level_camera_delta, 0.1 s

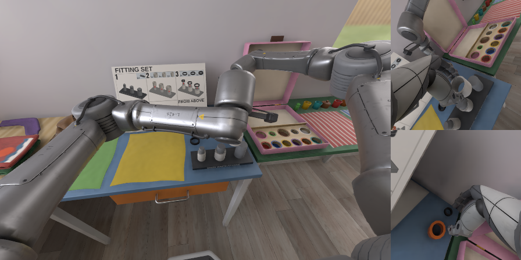R 156 408 696, 0 100 0, -14 0 99, 49, tips 13 18 134, 26 84 135, 7 84 135, -11 43 71. L 137 349 366, 0 100 -1, -38 -1 -93, 40, tips 14 -21 134, 27 -79 136, 7 -76 135, -11 -47 60. Base. Head -8 42. Camera 1245, 0 67 74, 100 0 0

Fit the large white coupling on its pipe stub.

R500500500500500500501t500500500i500501500m500501500r500500500 L528502502500500499485t499467490i497519495m499513496r500500500 B500500500 E501500
